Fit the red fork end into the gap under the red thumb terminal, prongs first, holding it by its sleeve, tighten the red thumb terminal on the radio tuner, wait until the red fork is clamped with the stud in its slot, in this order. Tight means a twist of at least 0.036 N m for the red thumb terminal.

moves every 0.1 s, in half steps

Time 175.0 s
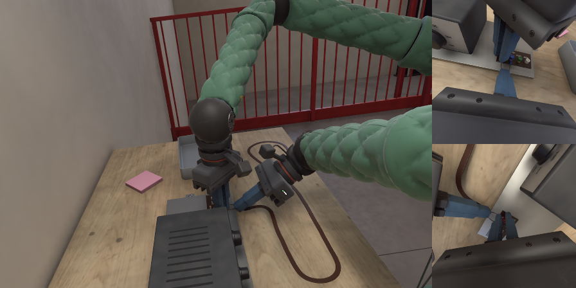C526 R491608383500600499429500429008e543508490 L499611387418557492490500600000e565522281

R497498495500610500500e490506481
R497498497500612500500e491512487
R497498497500608500500e490518491
R496498499500608500500e490518491
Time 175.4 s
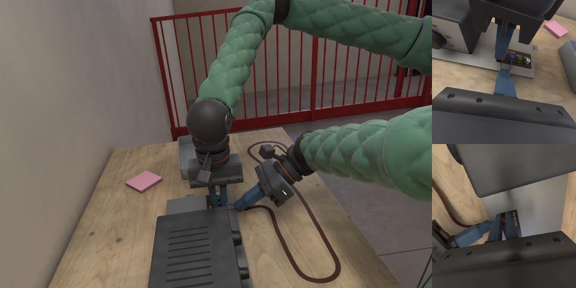C526 R490608383500600500400500494008e543507489 L499611387418557492490500600000e565522281

R498498499500608500500e490516491
R498496501500610500500e492514492
R499496502500608500500e492512492
R502496501500570500500
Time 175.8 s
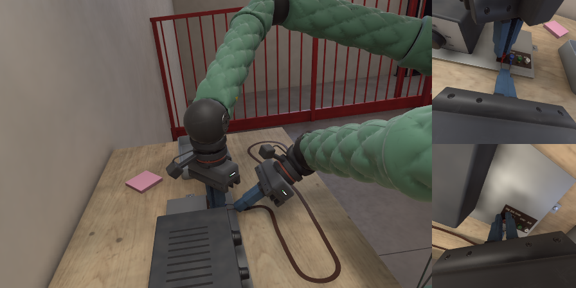C526 R489608383500600500435500576008e542508489 L499611388418557492490500600000e565522281

R502496499500528500500
hold
hold
R502496499500500500500
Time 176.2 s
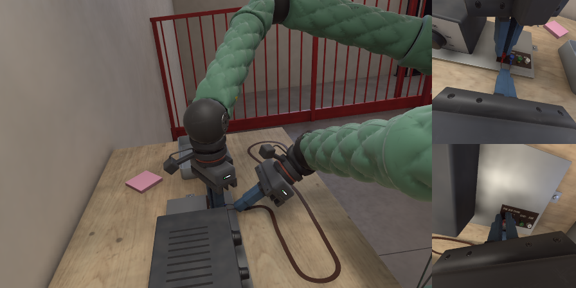C526 R488608384500600500445500583009e543507489 L499611387418557492490500600000e565522281

hold
hold
hold
R502496499500500500504
hold
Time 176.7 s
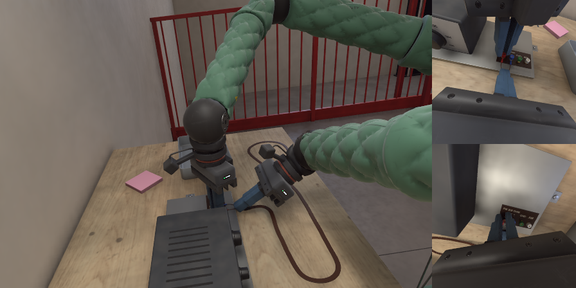C526 R488608384500600500445500584009e543507489 L499611387418557492490500600000e565522281

R504498499
R504498499500498500500
R502496499500492500500
R503496497500454500500e488528497
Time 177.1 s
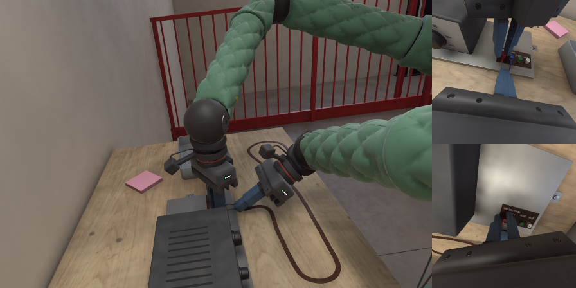C526 R489608384500600500443500582013e543507489 L499611387418557492490500600000e565522281

R505496495500414500500
R507498496500396500500
R507498496500394500500
R509498498500390500500e492514492
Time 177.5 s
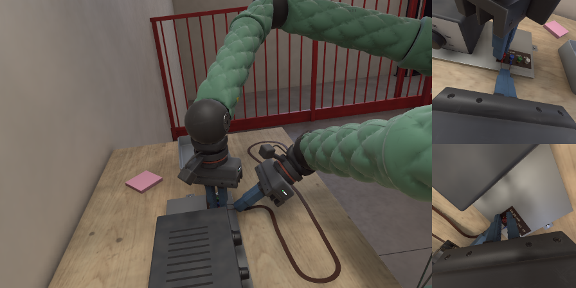C526 R489608383500600500403500523013e542511491 L499611387418557492490500600000e565522281

R509496498499392502500e494508492
R509496498499392502500e493512494
R510496501500390500500e493514494
R510498503500390500500e495514497
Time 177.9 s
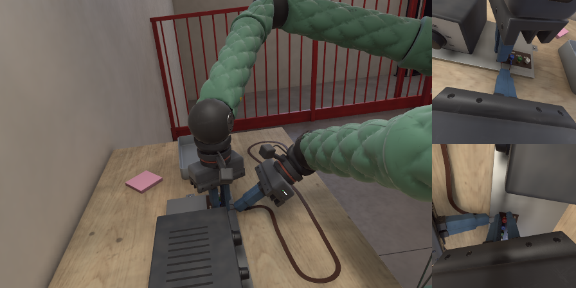C526 R491608383500600500417500444013e542510491 L499611387418557492490500600000e565522281

R507496504500392500500e495512497
R505496503500416500494e493512494
R502496501500460500500
hold
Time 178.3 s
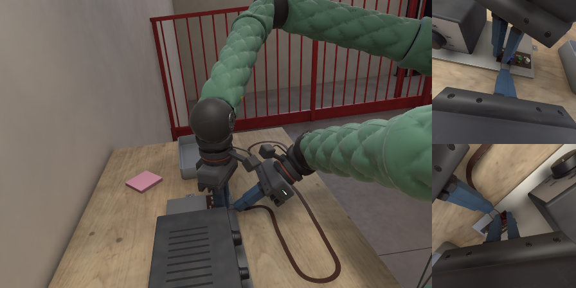C526 R492608384500600500462500408009e542511492 L499611387418557492490500600000e565522281

hold
hold
R502496499500502500497
R501496496500526500500
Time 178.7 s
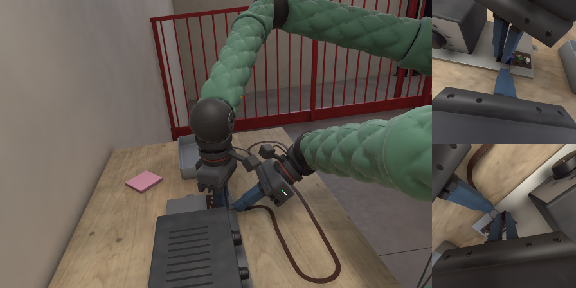C526 R492608384501600500459500409009e542511492 L499611387418557492490500600000e565522281

R500496494500568500500e493494478
R498496493500598500500e494490476
R497496495502608501500e493496480
R497496495502608501500e491508485
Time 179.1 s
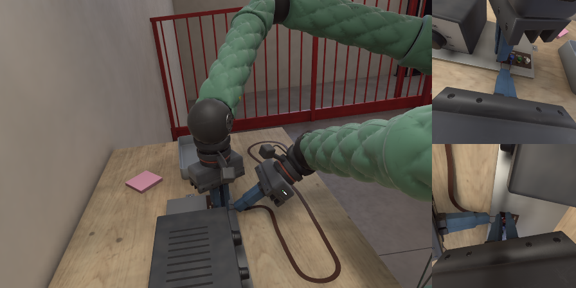C526 R491608383501600500414500449009e543507489 L499611387418557492490500600000e565522281

R497496497499608502500e490516489
R497496497499608502500e492514492
R496496499500610500500e490516489
R498496501500610500500e490514489
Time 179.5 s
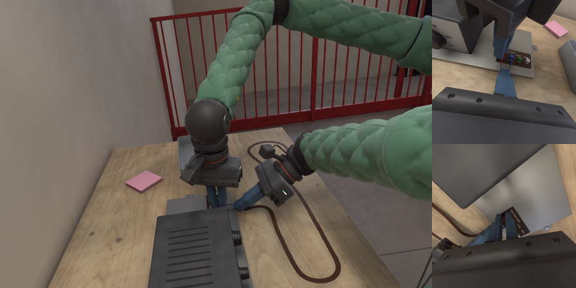C526 R489608383500600499408500538008e542508489 L499611387418557492490500600000e565522281

R498496501500610500500e492512492
R499496502500600500504e492510490
R502496501500562500500
R502496499500522500500
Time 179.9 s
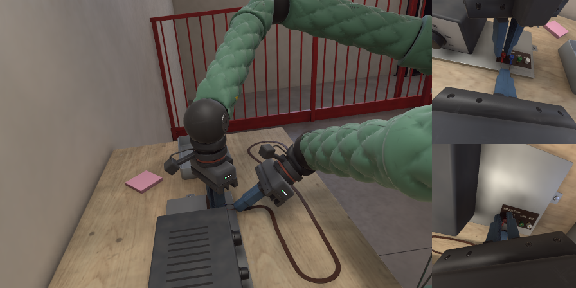C526 R489608383500600499443500582012e543507489 L499611387418557492490500600000e565522281

hold
R502496499500492500500
R503498497500454500500e488528497
R505498495502414501500
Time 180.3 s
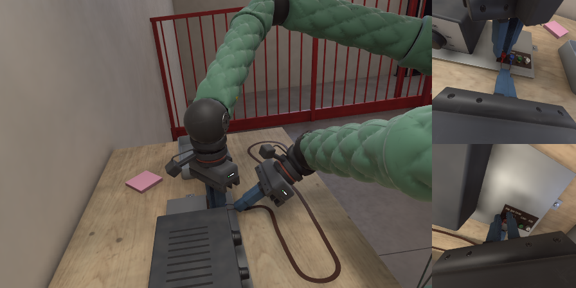C526 R489608383500600499426500568012e542508490 L499611387418557492490500600000e565522281

R507498498502394501500
R509496496500392500500
R509496498500394500500e493516496
R509496498500394500500e493512494
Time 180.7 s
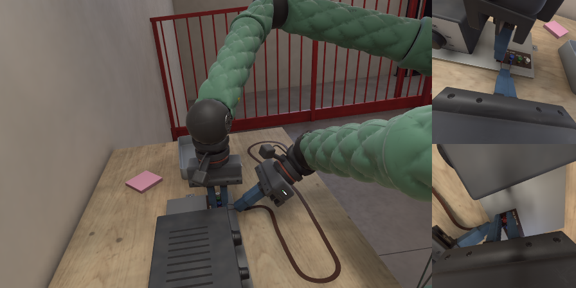C526 R490608383500600500400500503012e542510491 L499611387418557492490500600000e565522281

R509496498500390500500e493512494
R508498502500392500500e495512497
R508498502500392500500e495512497
R507496504500390500500e495512497
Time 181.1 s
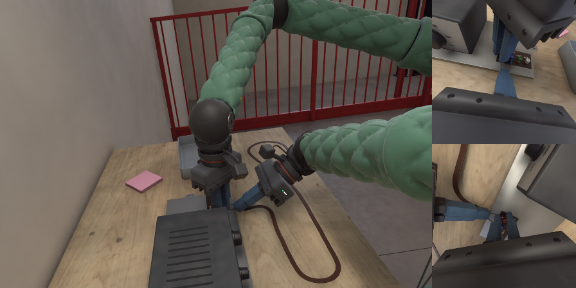C526 R491608383500600500430500428012e542510492 L499611387418557492490500600000e565522281

R506496502500416500494e493512494
R504496501500460500500
hold
hold
